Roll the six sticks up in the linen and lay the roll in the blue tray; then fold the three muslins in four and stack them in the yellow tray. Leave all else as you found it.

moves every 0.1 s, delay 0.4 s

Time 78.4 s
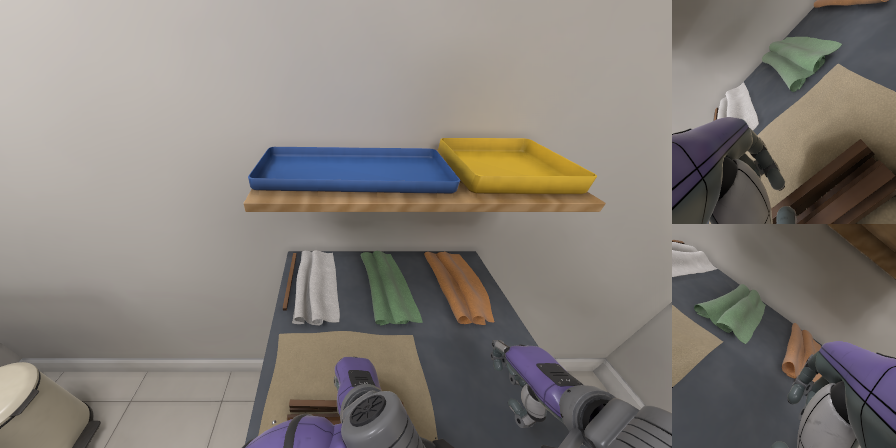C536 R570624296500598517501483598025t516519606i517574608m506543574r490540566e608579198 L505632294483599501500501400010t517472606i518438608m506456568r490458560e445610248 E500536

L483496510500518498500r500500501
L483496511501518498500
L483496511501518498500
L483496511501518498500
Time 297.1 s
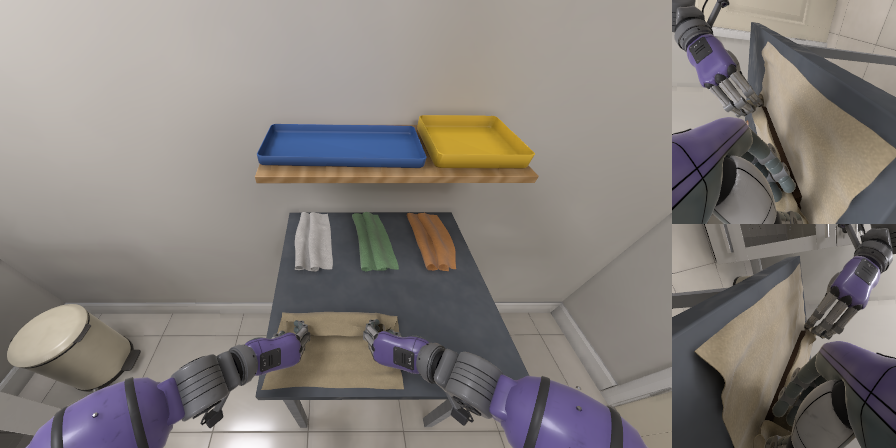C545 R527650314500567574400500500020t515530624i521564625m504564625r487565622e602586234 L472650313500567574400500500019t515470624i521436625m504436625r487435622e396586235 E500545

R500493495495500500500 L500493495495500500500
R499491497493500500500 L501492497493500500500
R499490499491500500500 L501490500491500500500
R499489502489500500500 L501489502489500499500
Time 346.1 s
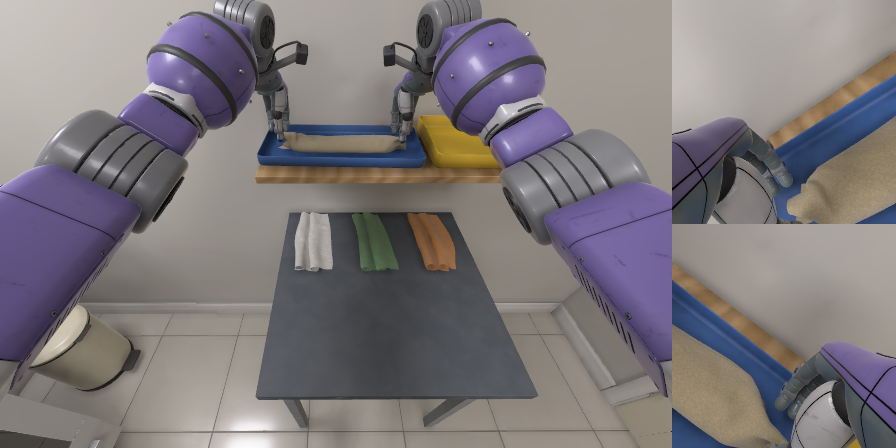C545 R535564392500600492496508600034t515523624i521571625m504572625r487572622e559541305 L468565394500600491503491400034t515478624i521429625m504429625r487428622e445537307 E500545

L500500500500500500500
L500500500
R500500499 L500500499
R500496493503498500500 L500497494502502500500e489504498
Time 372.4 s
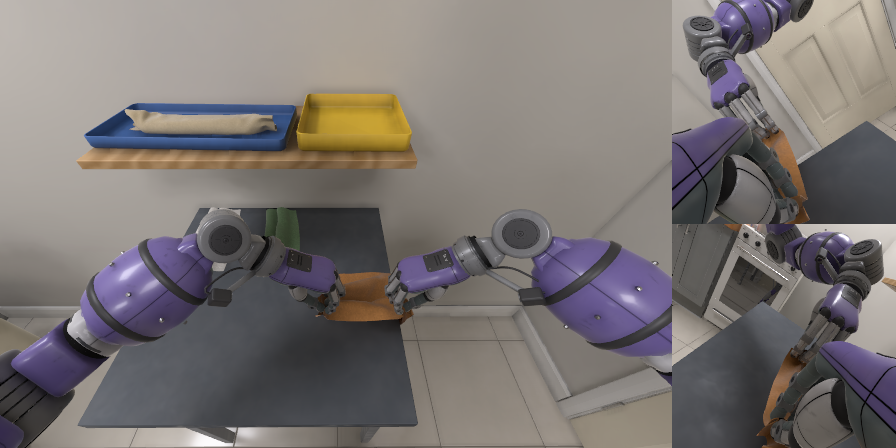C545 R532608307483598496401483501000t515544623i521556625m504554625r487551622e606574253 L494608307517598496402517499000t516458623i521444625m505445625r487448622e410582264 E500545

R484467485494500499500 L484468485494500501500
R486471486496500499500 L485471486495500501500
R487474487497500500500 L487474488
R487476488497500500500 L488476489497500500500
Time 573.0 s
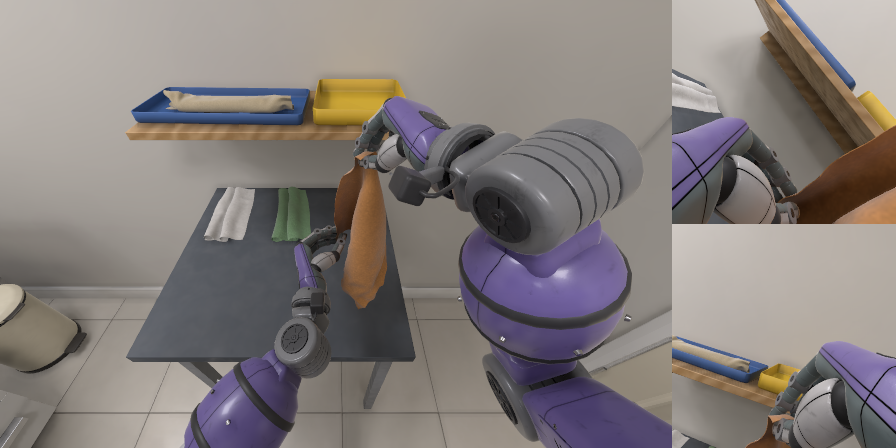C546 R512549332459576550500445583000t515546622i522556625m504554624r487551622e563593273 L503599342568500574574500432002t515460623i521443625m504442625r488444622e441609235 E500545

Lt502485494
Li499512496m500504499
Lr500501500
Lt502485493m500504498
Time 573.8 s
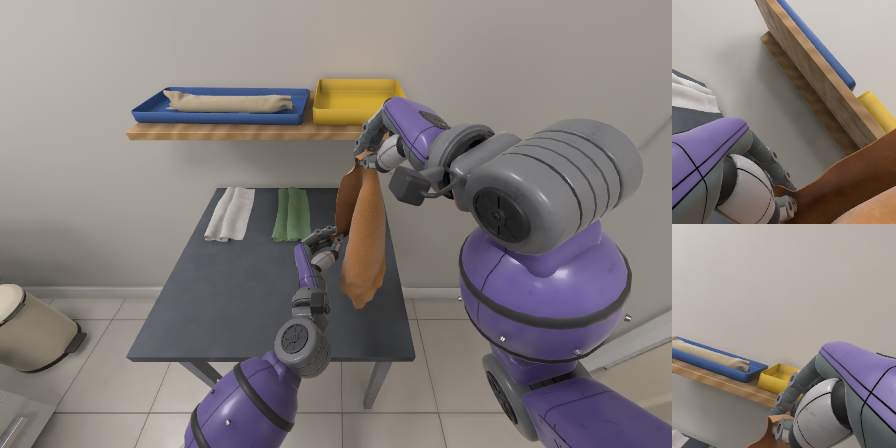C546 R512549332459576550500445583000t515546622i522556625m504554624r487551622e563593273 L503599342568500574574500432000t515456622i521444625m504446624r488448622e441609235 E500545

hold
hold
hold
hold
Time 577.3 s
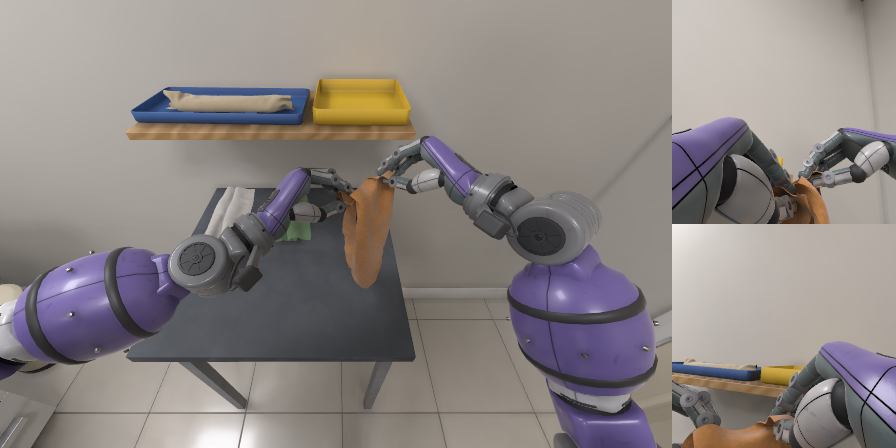C546 R523563341431559542496439579000t514546622i521556625m504554624r487551622e578601251 L506567333586540531491573432000t515455622i520444625m504446624r488449622e397569267 E500545

R505506504501498503500 L476501511499490513500
R505507504501498503500 L475499511499490512500e492471499
R505506503501497503500 L475499511499490511500e495463502
R505506503501497503500 L474496510499489510500e499452505
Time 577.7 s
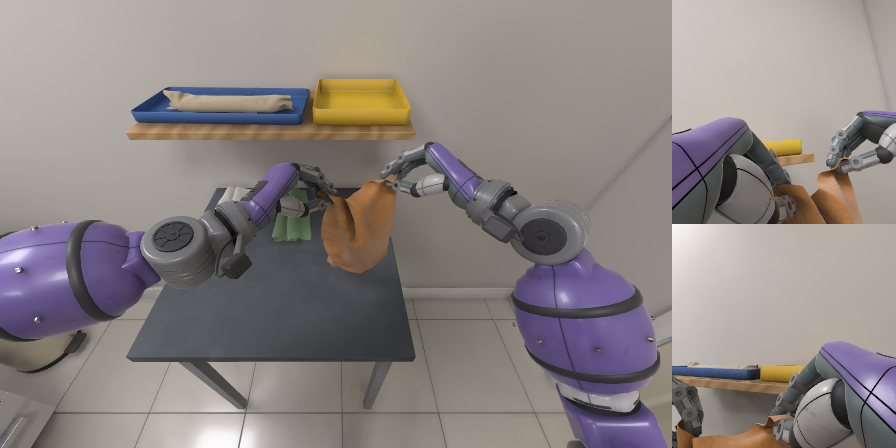C546 R525565342427556540495438578000t514546622i521556625m504554624r487551622e580600249 L499570336575554537484570430000t515455622i520444625m504446624r488449622e391554270 E500545

R505506504501497503500 L472494510500487510500e502442506
R504504503 L476495508500489507500e505451505
L487497504
hold
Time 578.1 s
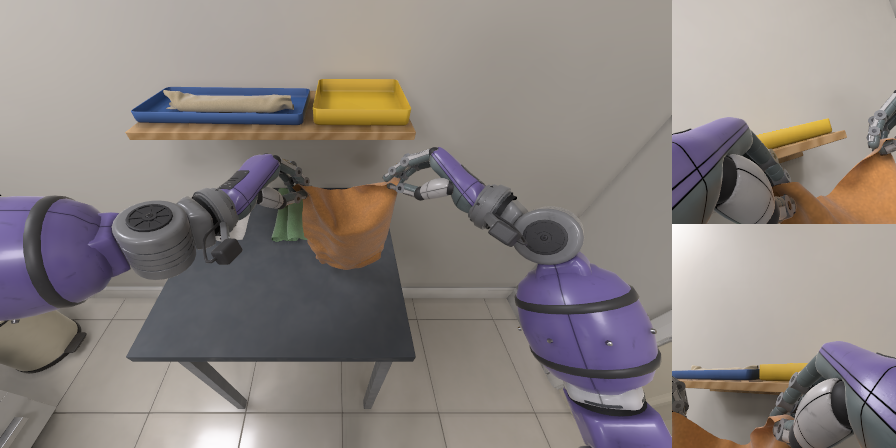C546 R527568343423551537494436577000t514546622i521556625m504554624r487551622e583600248 L486570342557568547482566427000t515455622i520444625m504446624r488449622e388541271 E500545

R499500500 L500500500500500501500
L501499501
hold
hold
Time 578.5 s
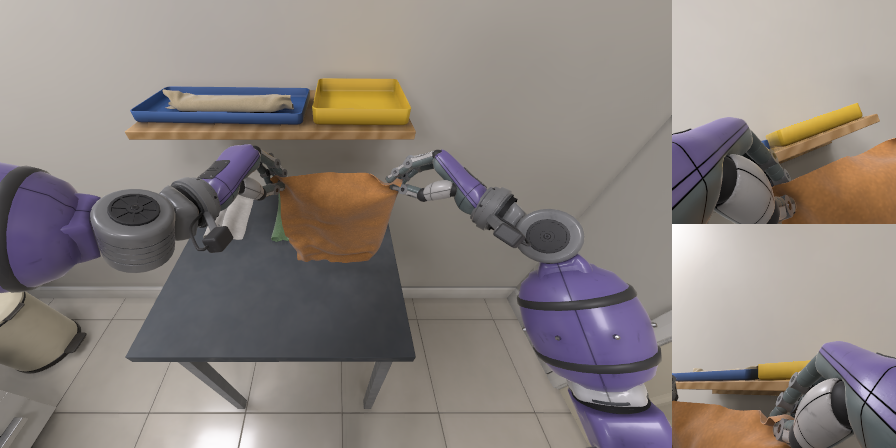C546 R528569344421549536494435576000t514546622i521556625m504554624r487551622e584599247 L478569345545572553486564425000t515455622i520444625m504446624r488449622e389523272 E500545

hold
hold
hold
hold
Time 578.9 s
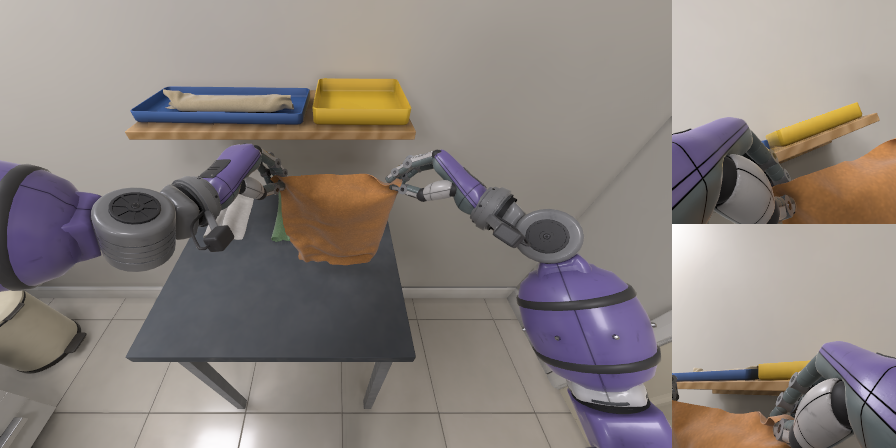C546 R528569344421549536494435576000t514546622i521556625m504554624r487551622e584599247 L478569345545572553486565425000t515455622i520444625m504446624r488449622e389523272 E500545

hold
hold
hold
hold
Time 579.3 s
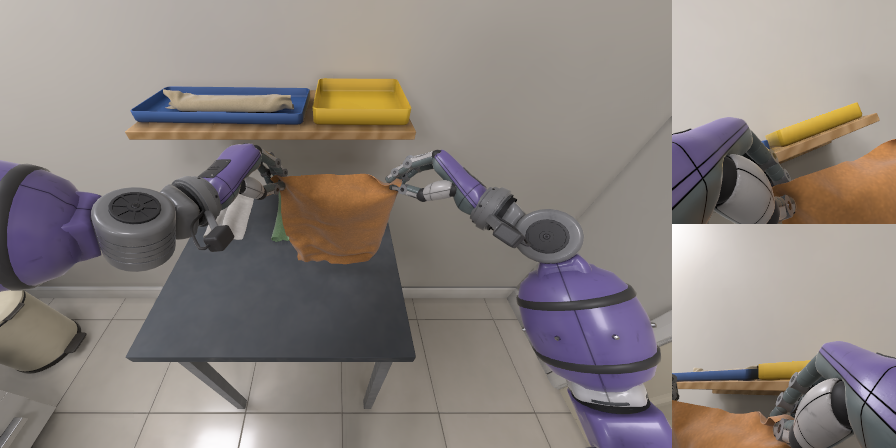C546 R528569344421549536494436576000t514546622i521556625m504554624r487551622e584599247 L478568345545572553486565425000t515455622i520444625m504446624r488449622e389523272 E500545

hold
hold
hold
hold
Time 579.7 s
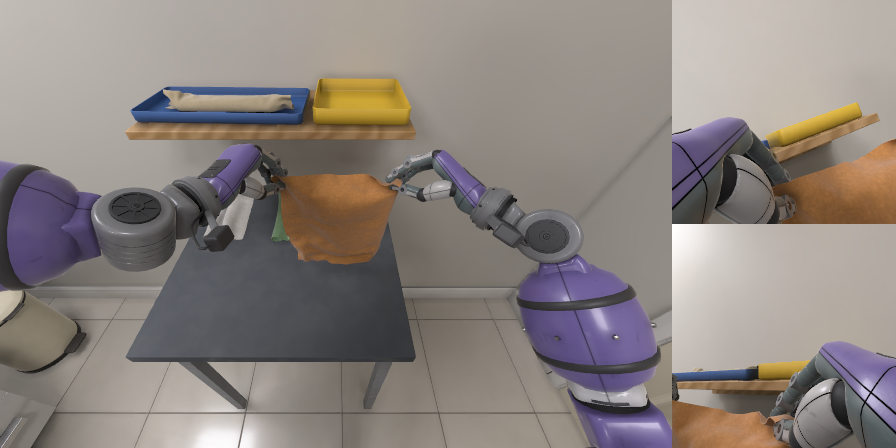C546 R528569344421549536494436576000t514546622i521556625m504554624r487551622e584599247 L478569345545572553486565425000t515455622i520444625m504446624r488449622e389523272 E500545

hold
hold
hold
hold
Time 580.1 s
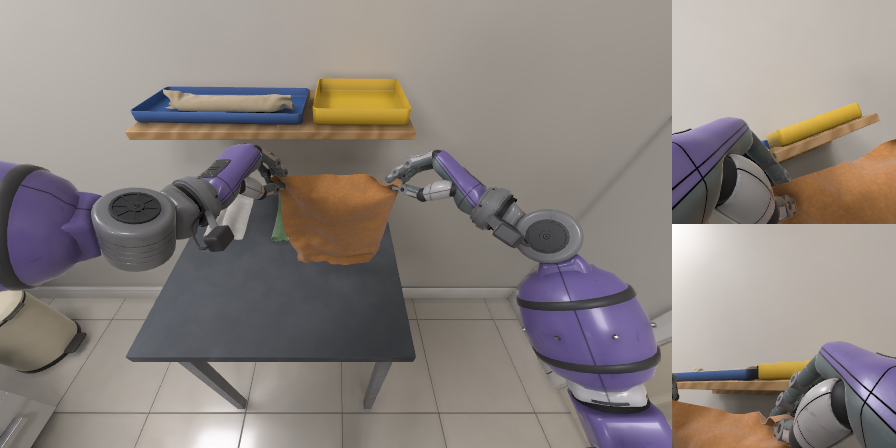C546 R528569344421549536494436576000t514546622i521556625m504554624r487551622e584599247 L478569345545572553486565425000t515455622i520444625m504446624r488449622e389523272 E500545

hold
R502501496501500501500 L502501496501500500500
R505502492502500501500 L504502492502500500500
R508503487504500500500 L507504487504500499500
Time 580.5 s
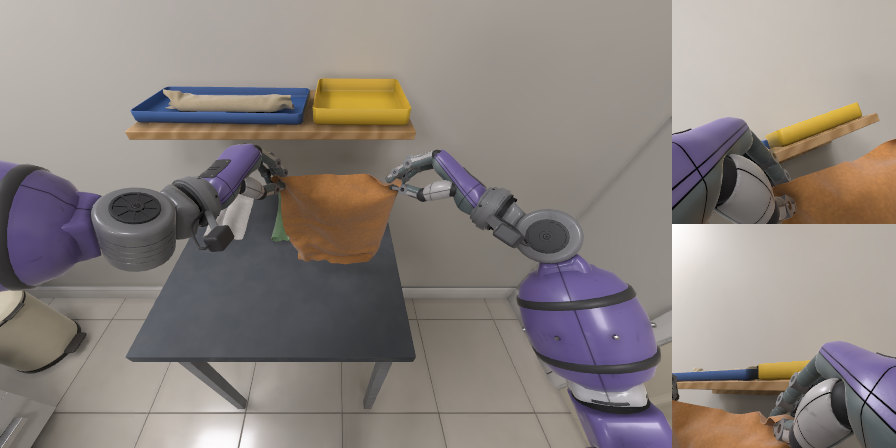C546 R528569344421549536494436576000t514546622i521556625m504554624r487551622e584599247 L478569345545572553486565425000t515455622i520444625m504446624r488449622e389523272 E500545

R510504484506500500500 L509505484506500499500
R511505483506500501500 L510505483506500499500
R511504483506500501500 L510505482506500499500
R511505483506500501500 L510505482506500498500
R511505483506500501500 L510505482506500499500
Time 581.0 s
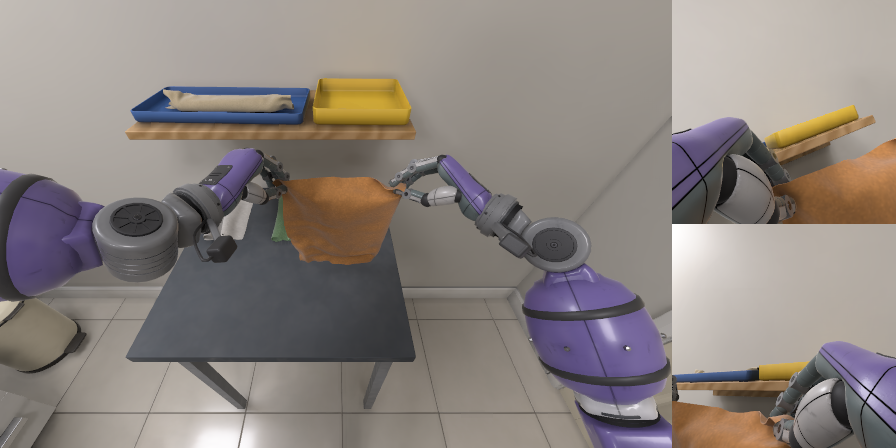C546 R529569342420548537495434575000t514546622i521556625m504554624r487551622e585600243 L479569343545571555486566426000t515455622i520444625m504446624r488449622e389525272 E500545

R511505483506499500500 L510505482506500499500
R511505483506499500500 L510505482506500499500e504520504
R511505483507500501500i499487495 L510506483506500499500
R511505482507500501500 L510505483506500499500
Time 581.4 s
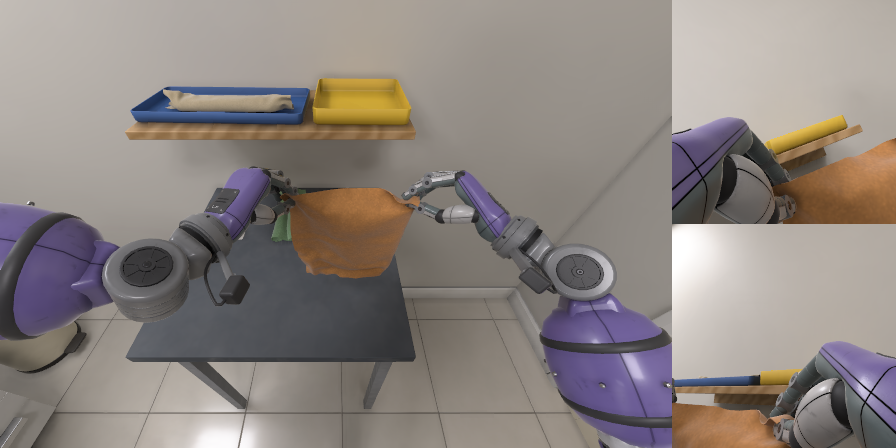C546 R534571334420544542495427568000t514546622i521556625m504554624r487551622e585601233 L484571335546564561488573433000t515455622i520444625m504446624r488449622e390530274 E500545

R511505482506500501500 L510505483506501499500
R511505483505499501500 L510506483506501499500
R508505486504499500500 L508506486505500499500
R506506490504500500500 L506507489504500499500e506517502
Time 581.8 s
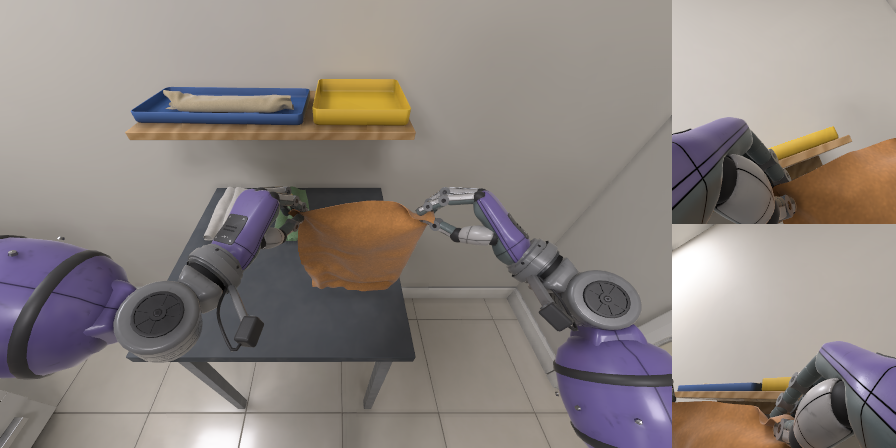C546 R538573328420540545495422562000t514546622i521556625m504554624r487551622e582603224 L487573328547558566489578439000t515455622i520444625m504446624r488449622e392538277 E500545

R503507494 L503507494e502515498
R501508497 L501507497e499512496
R500508499 L500508499
R500507499 L500507499
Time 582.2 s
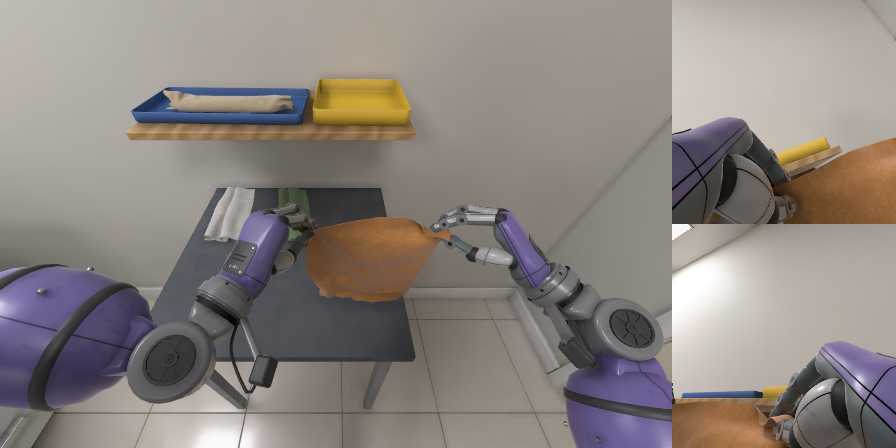C546 R543575320420535548496416554000t514546622i522556625m504554624r487551622e577605217 L491575321548551571490584446000t515455622i520444625m504446624r488449622e396545279 E500545

R500508499 L500508498
R500507499 L500507499
R500508501499499500500 L500508502499500500500
R500510505498499500500 L500510505
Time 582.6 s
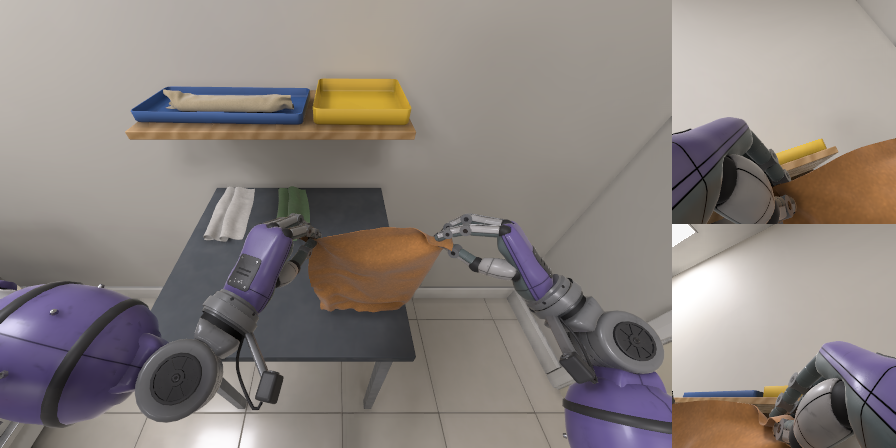C546 R544578318420534549496415552000t514546622i522556625m504554624r487551622e575605215 L492578319549549572490585448000t515455622i520444625m504446624r488449622e396549278 E500545

R500511509498500499500 L500511509498500500500
R500511512498500499500 L500511512497500501500
R500511513497500500500 L500511513497500501500
R500512514497500500500 L500511513497500501500
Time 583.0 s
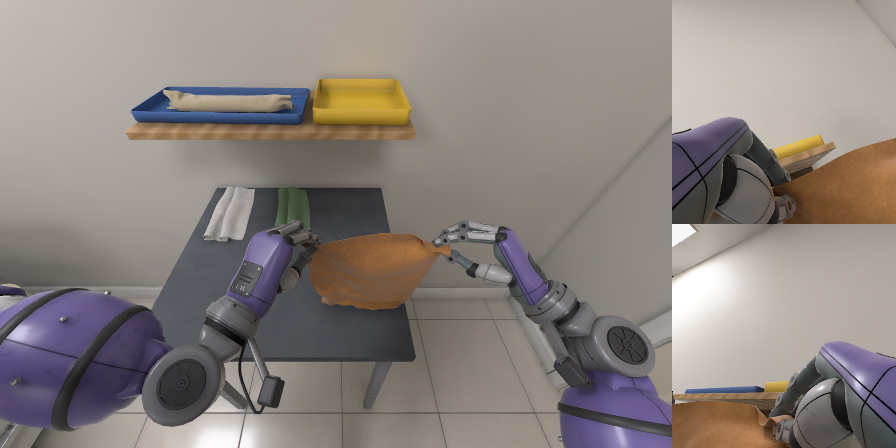C546 R544581318419534549496415553000t514546622i522556625m504554624r487551622e573606214 L492581319549550572490585448000t515455622i520444625m504446624r488449622e396551278 E500545

R500512514497501499500 L500511513497500500500
R500511513497501499500 L500511513497500500500
R500511512497500500500 L499512513497500501500e505498505
R500512513497500500500 L500512514497500501500
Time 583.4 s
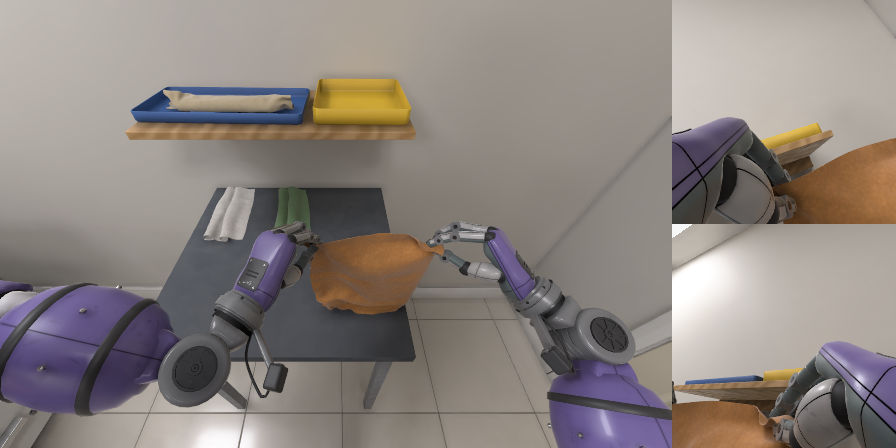C546 R544586323419536547496417556000t514546622i522556625m504554624r487551622e574606218 L492586323548553570489583445000t515455622i520444625m504446624r488449622e397552279 E500545

R500512513497500499500 L500511514497500501500
R500513513497500499500 L500512513497500500500
R500512513496500500500 L500512512497499500500
R500513513496500500500 L500513513496500501500
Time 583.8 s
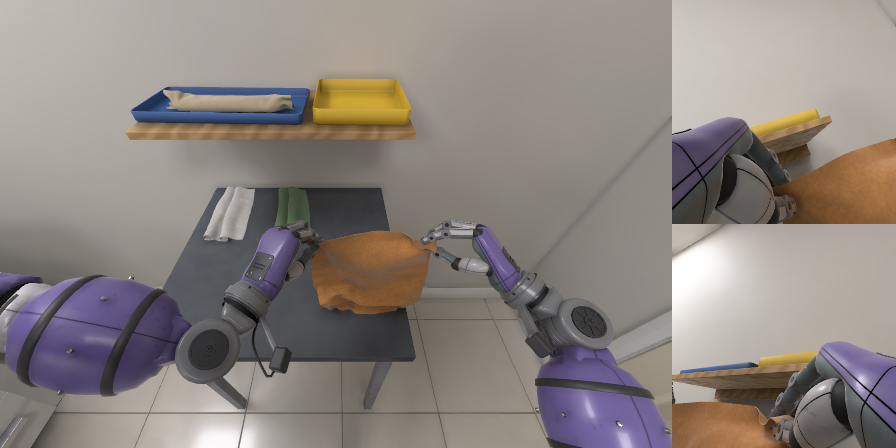C546 R544591328420538546496420559000t514546622i522556625m504554624r487551622e574606222 L492591329548556568489580441000t515455622i520444625m504446624r488449622e399552281 E500545

R500513513496500499500 L500513513496500501500
R500514513496501499500 L500513513496500501500
R501513513496501500500 L500514512496500501500
R500513513496500500500 L500513513496500501500
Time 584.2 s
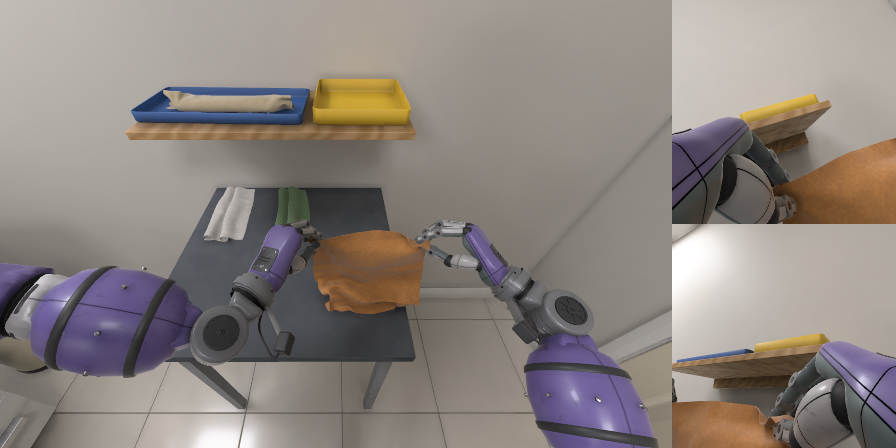C546 R544596334420541544495423563000t514546622i522556625m504554624r487551622e574606227 L492596334547559565489578438000t515455622i520444625m504446624r488449622e401552282 E500545

R500513513496500499500 L500514513496500501500e507499506
R500514513496500499500 L500513514496500501500e507499506
R500514513496500499500 L500513513496500501500e507500506
R500513513496500500500 L500513512496500500500
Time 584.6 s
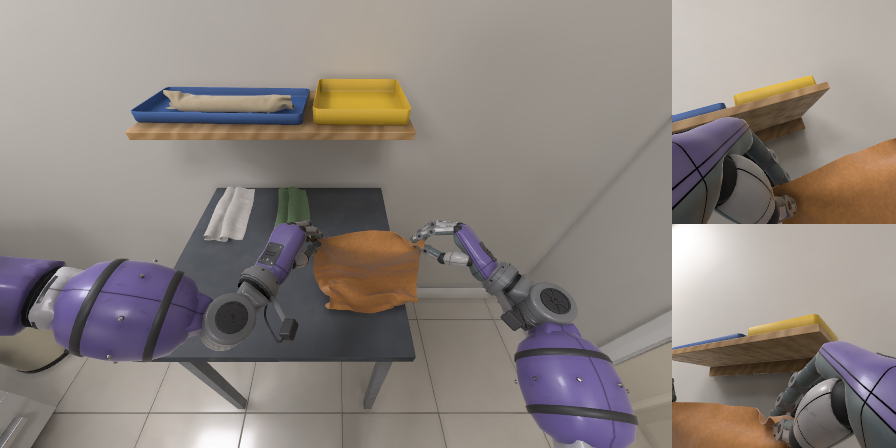C546 R544602339420543542495426567000t514546622i522556625m504554624r487551622e574606232 L493602340547563562487574434000t515455622i520444625m504446624r488449622e403553284 E500545

R501511511497501500500 L499510511497500500500
R500507508498501500500 L500507508498500501500
R500504504 L500504504
R500501501499500499500 L500502501499499500500
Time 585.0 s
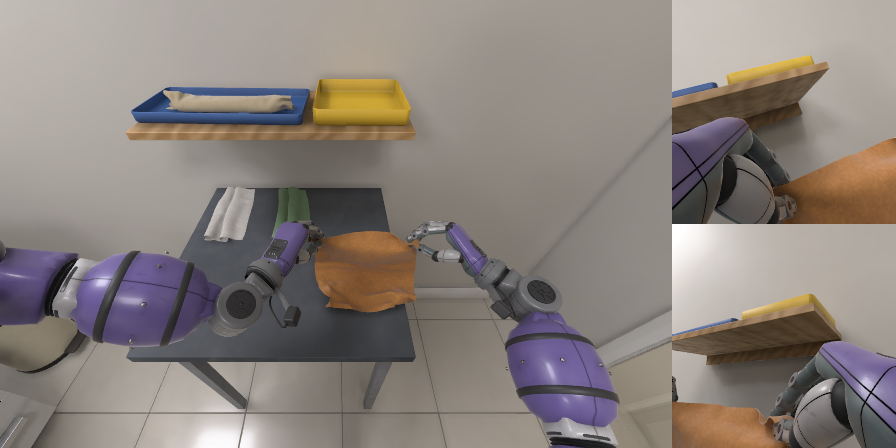C546 R544608344420546539494430571000t514546622i522556625m504554624r487551622e574606238 L493608345546568558486570429000t515455622i520444625m504446624r488449622e406553286 E500545

hold
R500500500500500500500 L500500499500500500500
R500500500
hold
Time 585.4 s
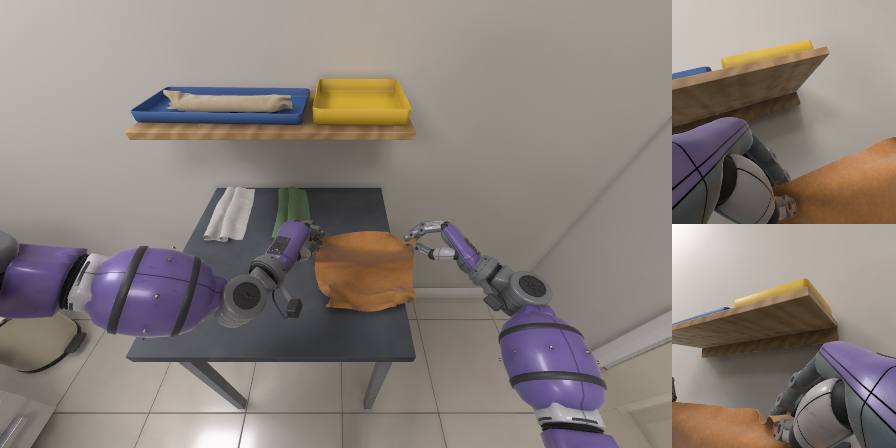C546 R544611348420547538495433574000t514546622i522556625m504554624r487551622e574605241 L493611348546570556486567427000t515455622i520444625m504446624r488449622e407553287 E500545

hold
hold
hold
R500496501 L500495502500501499500
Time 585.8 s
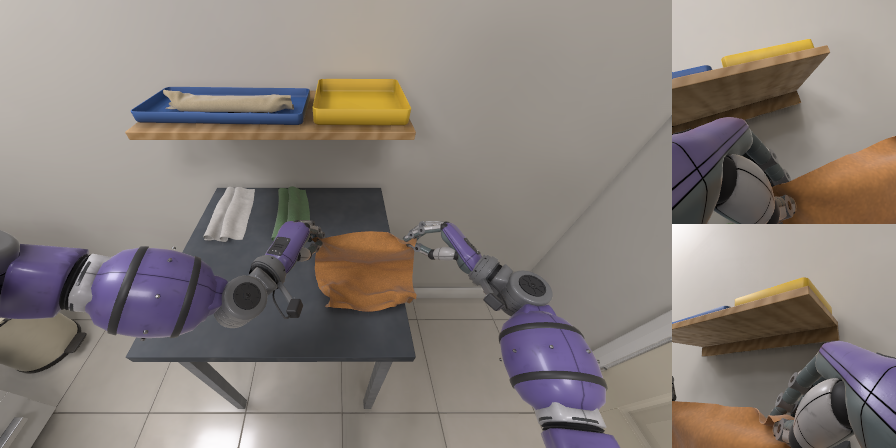C546 R544611348420548537495433574000t514546622i522556625m504554624r487551622e574605241 L493611348545570555486567427000t515455622i520444625m504446624r488449622e407554287 E500545

R500491503 L499490503499502498500
R500484505 L499484505499503497500
R500481505499500500500 L500481506499503496500
R500479505 L500479506499504496500
R501478506 L499479506498504496500
R500479506 L499479507499504496500e494487498
R500479506499500500500 L499479507499504495500e495489498
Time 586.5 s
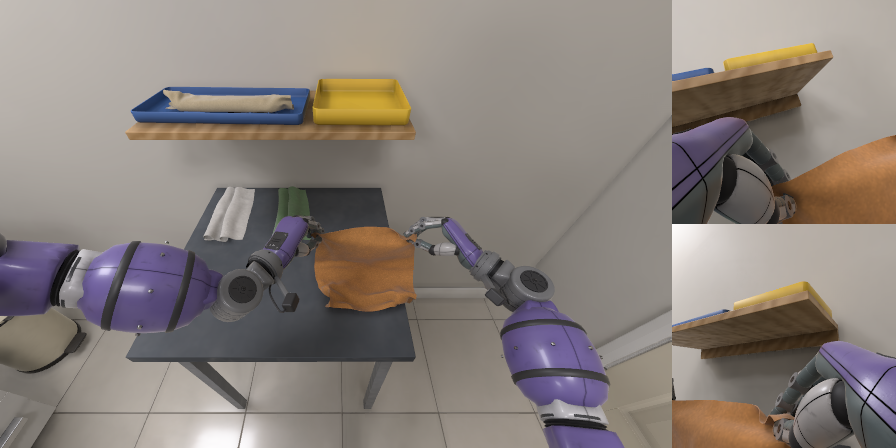C546 R544608349420548537495433574000t514546622i522556625m504554624r487551622e575604242 L493608349548569554486567427000t515455622i520444625m504446624r488449622e406551287 E500545

R500479506 L499479507499504495500e494489497
R500479506 L499480506498504495500
R500479506 L499479506498504496500
R500479506 L499479507499504496500
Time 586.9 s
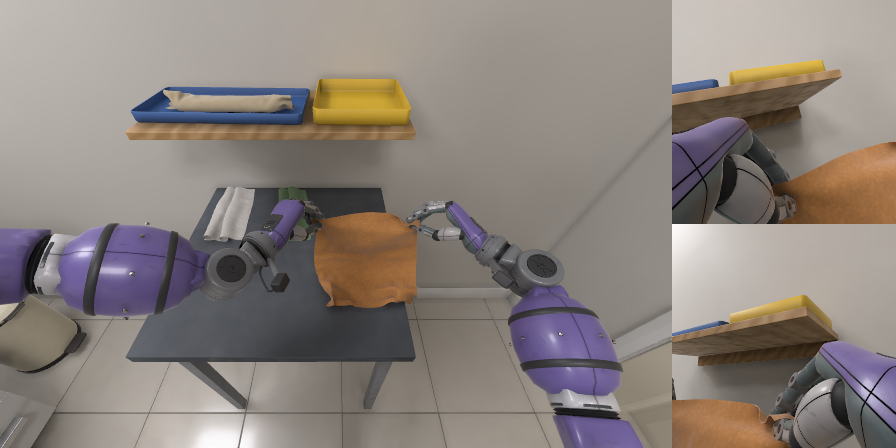C546 R545600351420548537495434575000t514546622i522556625m504554624r487551622e578602244 L493600351554568550486566426000t515455622i520444625m504446624r488449622e403547286 E500545

R500478506499500500500 L499479507499504496500
R500478506 L498480507499504495500
R500478506 L499478506499504495500
R500480505e510491509 L499480506498504496500
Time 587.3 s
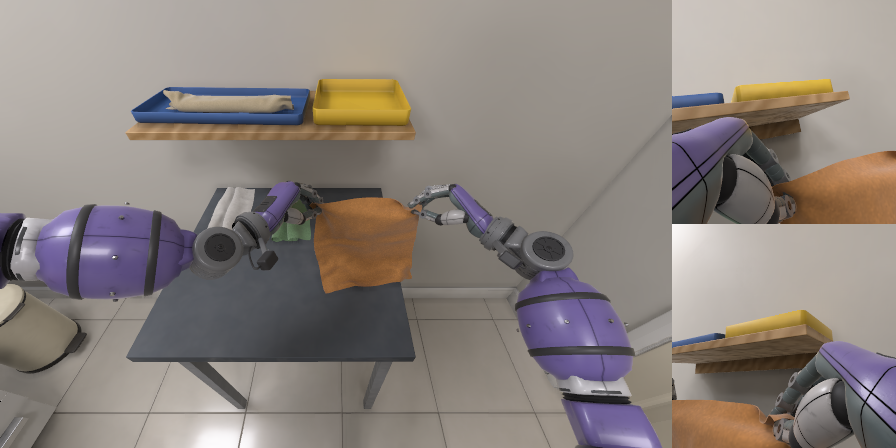C546 R544591354420548536495434575000t514546622i522556625m504554624r487551622e581600248 L493590354562564544486565425000t515455622i520444625m504446624r488449622e400543285 E500545

R500485504499500500500 L499485505498503497500
R501491502 L500491503498502498500
R500499500498500500500 L500500500498502499500
R500505498498500500500 L500504498498502499500
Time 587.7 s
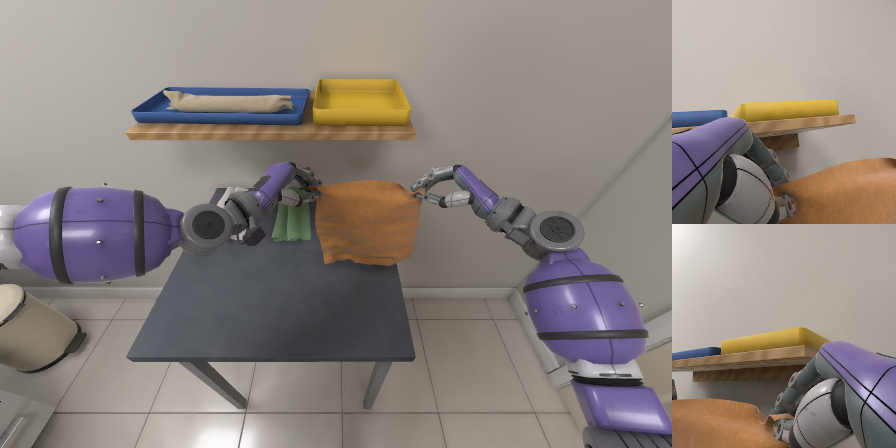C546 R544581356420549536494435576000t514546622i522556625m504554624r487551622e585597252 L493581357569561540486565425000t515455622i520444625m504446624r488449622e398541283 E500545

R500508497497500500500 L500508497498501500500
R500508497 L500507498498501500500
R500508498498500499500 L500508497498501500500
R500508497497500499500 L500509497497501501500
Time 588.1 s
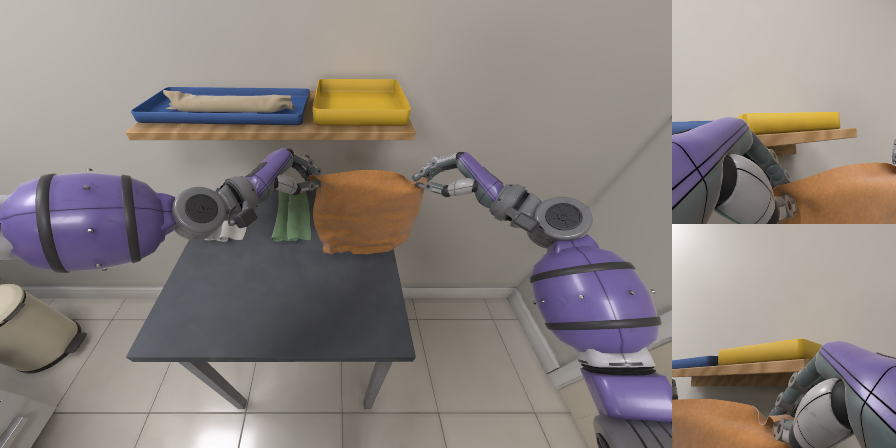C546 R545577357420549535494436577000t514546622i522556625m504554624r487551622e588595253 L493577358572560536485563424000t515455622i520444625m504446624r488449622e397540282 E500545

R500509495496500499500 L500509495497502502500
R500511492496500500500 L501510492496503502500
R500513488495500500500 L500513488494503503500
R500514486494500500500 L500514487493503504500
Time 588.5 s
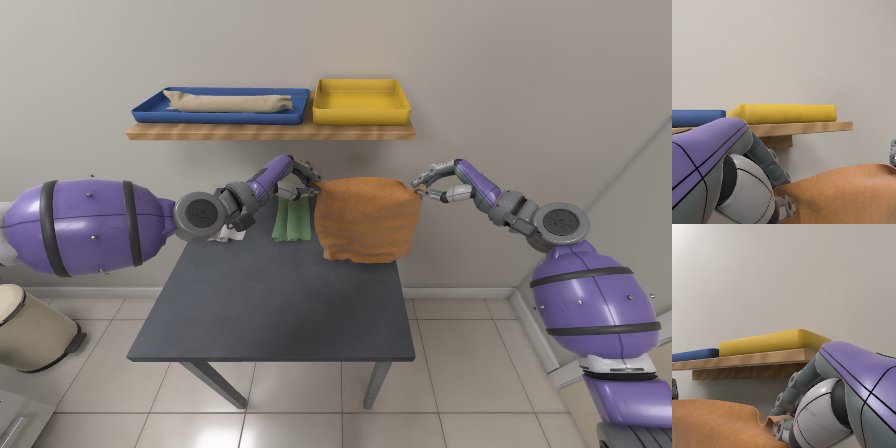C546 R544581356421551533494439579000t514546622i522556625m504554624r487551622e588595252 L492581357573561532484561422000t515455622i520444625m504446624r488449622e397542282 E500545

R500516485493500499500 L500515486493503505500
R500516485493500499500 L501515485493503505500
R500516484493500499500 L501515485493504505500
R500515485493500500500 L500515486493504505500
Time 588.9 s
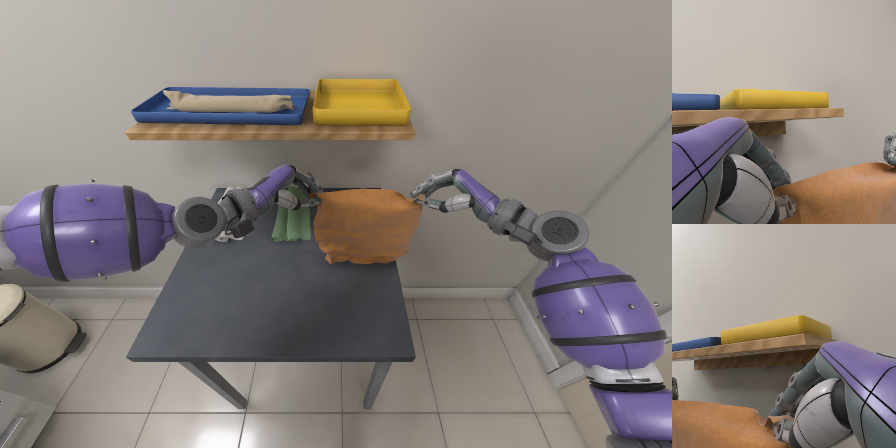C546 R544585354421553531494443582000t514546622i522556625m504554624r487551622e589596248 L493585354572564527480556420000t515455622i520444625m504446624r488449622e397541281 E500545

R500515485493499500500 L500515485493504505500
R500515485493499499500 L501515485493503505500
R500516485493500499500 L501515485493503505500
R500516485493500499500 L500515486493503505500
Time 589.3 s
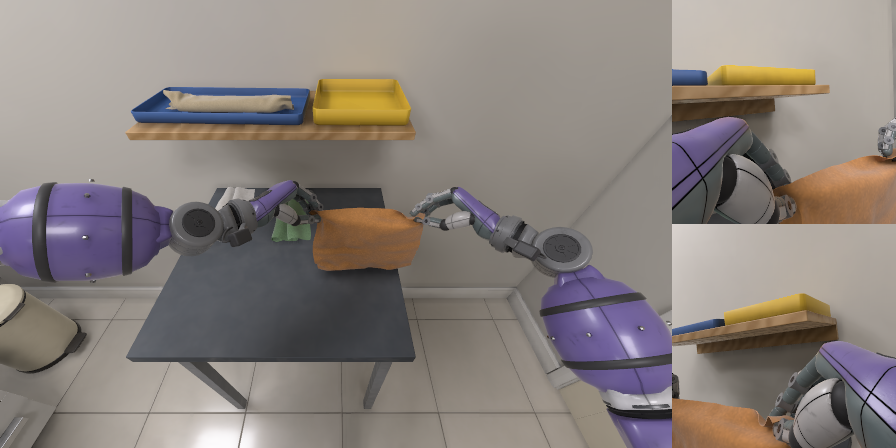C546 R544592346422557525494453588000t514546622i522556625m504554624r487551622e592596242 L493592347568572516472545415000t515455622i520444625m504446624r488449622e397538282 E500545

R500516485493500499500 L500516486492504505500
R500515485493500500500 L501516486492504505500
R500516484493500500500 L501515486493504505500m500505498
R500515485493500499500 L501515485493503505500
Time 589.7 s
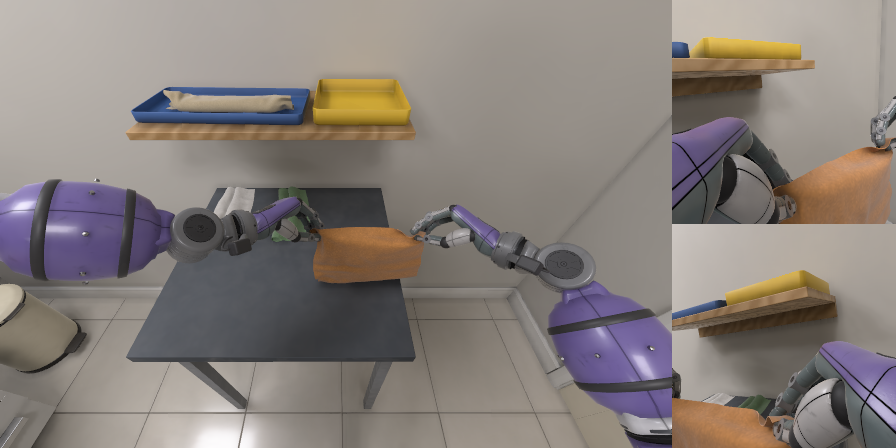C546 R544599340422559519493462592000t514546622i522556625m504554624r487551622e594596237 L493598340563577505465534413000t515455622i520444625m504446624r488449622e398534284 E500545

R500516485493500499500 L500515485493503505500
R500515486493499499500 L500515486493503505500
R500513488494499499500 L500512489494503504500
R500509491496500500500 L501509492496502503500
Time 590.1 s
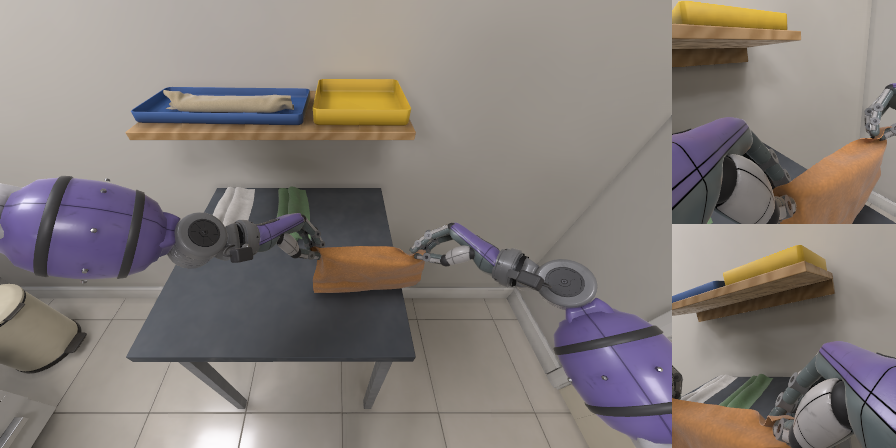C546 R544605333422561513493471596000t514546622i522556625m504554624r487551622e595595231 L492605334558581493458522412000t515455622i520444625m504446624r488449622e401530286 E500545

R500505495 L500505496498501502500
R500502498499500500500
L500500500
hold
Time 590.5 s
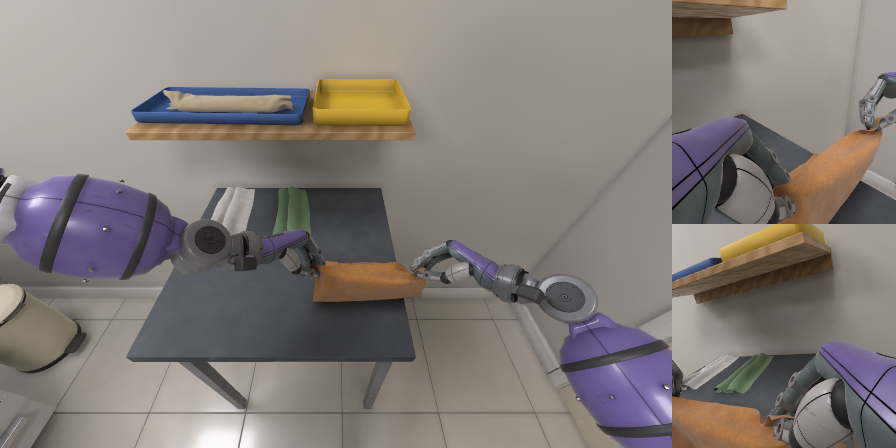C546 R544611327423563506492481598000t514546622i522556625m504554624r487551622e597594228 L492611328552584483453511412000t515455622i520444625m504446624r488449622e404528289 E500545

hold
hold
hold
R501501503499500500500 L501501503498500500500
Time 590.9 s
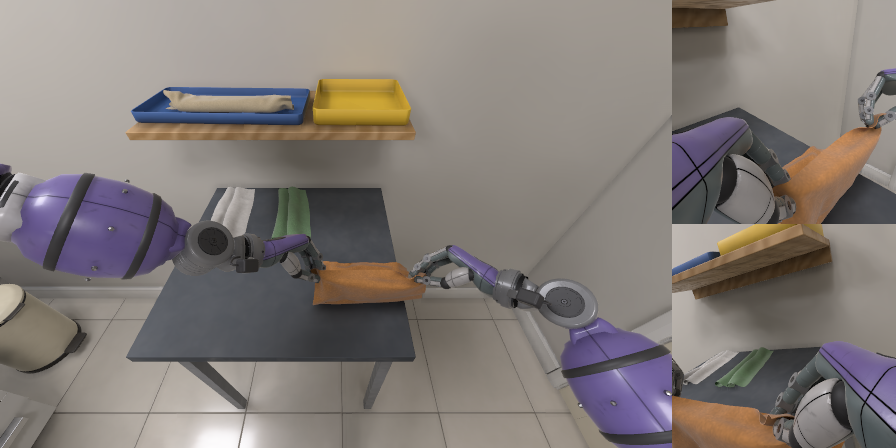C546 R544613326423563505493483598000t514546622i522556625m504554624r487551622e597594227 L492613327550585481452509412000t515455622i520444625m504446624r488449622e406527290 E500545

R501502506497500499500 L501502506496500500500
R501504510494500498500 L502505510495500501500
R500505513492500498500 L502506514493500502500r500501500
R501506514492500498500 L502506515492500502500
R501505514492501498500 L502506515492500501500
R501505514492501498500 L503506515492500501500e509511506
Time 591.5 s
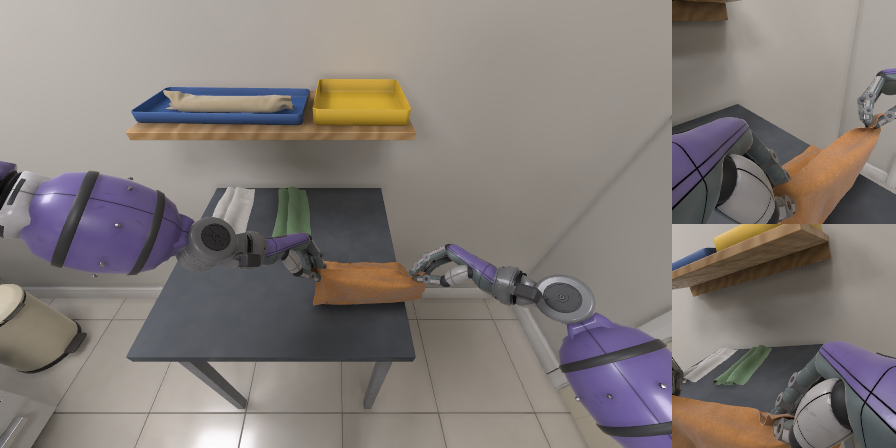C546 R544613327423564503492486599000t514546622i522556625m504554624r487551622e597594228 L493613328550584478452505412000t515455622i520444625m504446624r488449622e406527290 E500545

R501506514492500498500 L502507514493500502500e509512506
R502507513491500498500 L502507514493498503500e513506508
R502509513491501497500 L502509514493495504500e515504509
R502510514491501497500 L503511514494493505500
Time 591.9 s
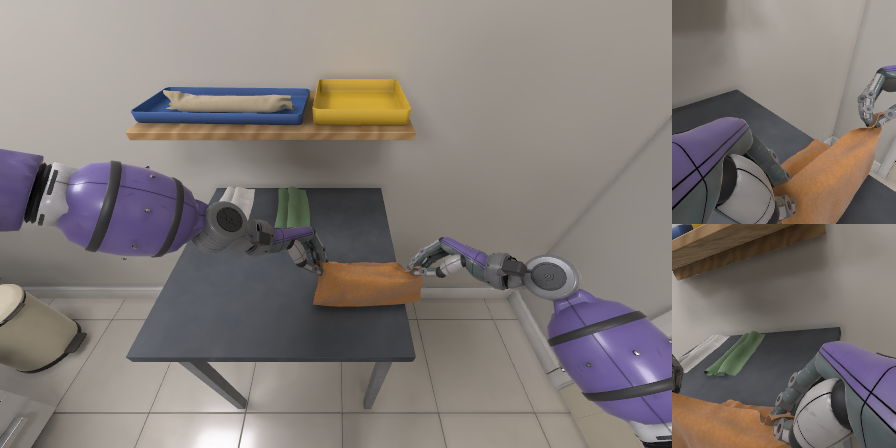C546 R545616332425566496493498600000t514546622i522556625m504554624r487551622e598593236 L494616334548582468452494412000t515455622i520444625m504446624r488450622e411529293 E500545

R501513514491501497500 L503514513495491506500
R502513514491501498500 L503513514495490507500e525493511
R502513513491501498500 L502512514495490507500e524496510
R502513513491501497500 L502513514495491507500e526498510
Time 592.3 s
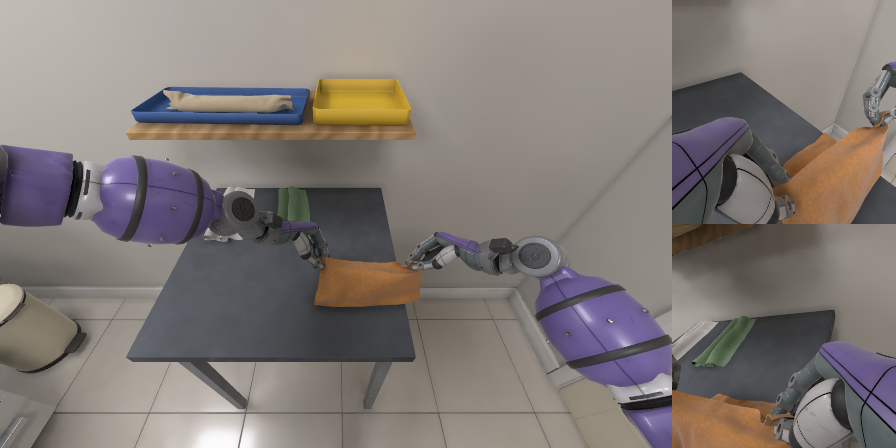C546 R546619338427567488493511599000t514547622i522556625m504554624r487551622e597591245 L495619339546580462456483412000t514455622i520444625m504446624r488450622e416533296 E500545

R501514513491501497500 L503514513495491507500e526499509
R502512512492501497500 L503511512496492507500e523500507
R502511510493501497500 L502510510496493506500
R501510508495501498500 L501509508497495505500
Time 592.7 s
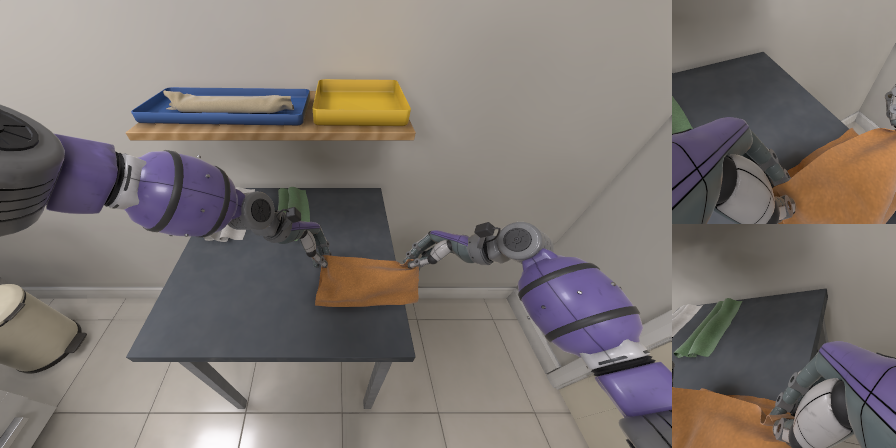C546 R546625343428567479495524597000t515547622i522556625m504554624r487551622e594590254 L496625345543582462471472408000t514455622i520444625m504446624r488450622e425532301 E500545

R501509506496501498500 L501509506497497505500
R500508505496501498500 L501508506497498504500e510509502
R500508505496501498500 L501508505497498504500e507511501
R500509505497501498500 L501508505497498504500e508511501
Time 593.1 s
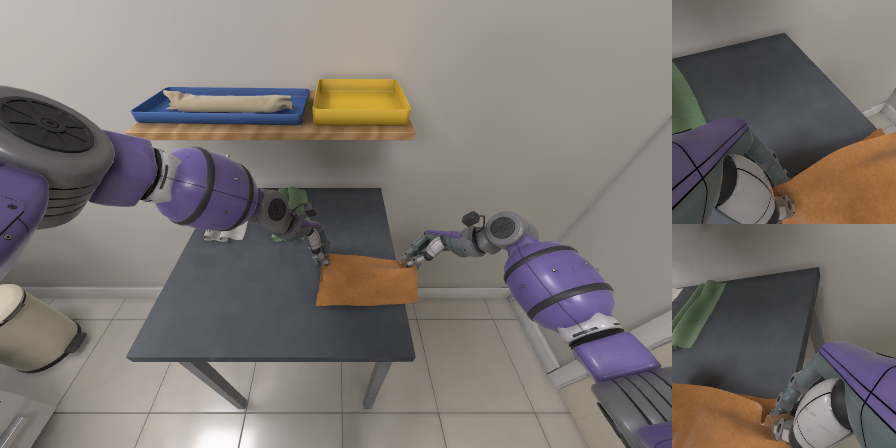C546 R547630347430566473497535594000t515547622i522556625m504554624r487551622e590588263 L496629349540583461483464408000t515455622i520444625m504446624r488450622e434532303 E500545

R501508505497501498500 L501508505497498504500e509510501
R501506504498501498500 L501506504498498503500e507509501
R500505503498501498500 L501504502499499502500
L501501502
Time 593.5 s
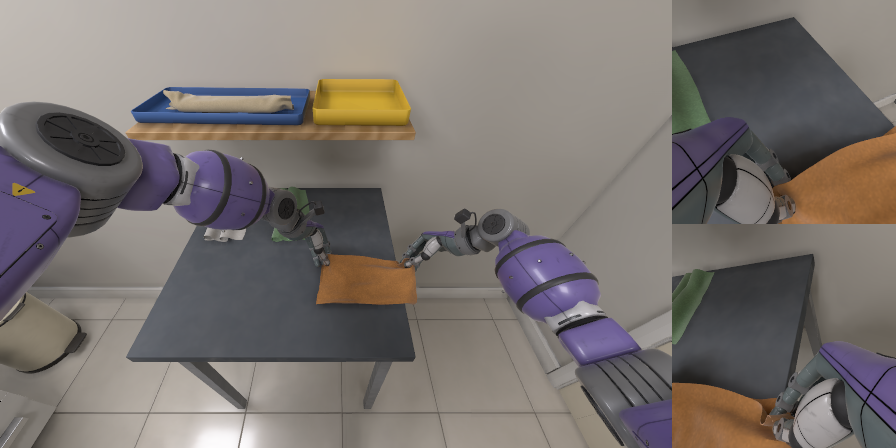C546 R547633350432566470499541591000t515547622i522556626m504554624r487551622e587587267 L497633352537583458489460409000t515455622i520444625m504446624r488450622e439536304 E500545

hold
hold
L499500500499500500500
hold
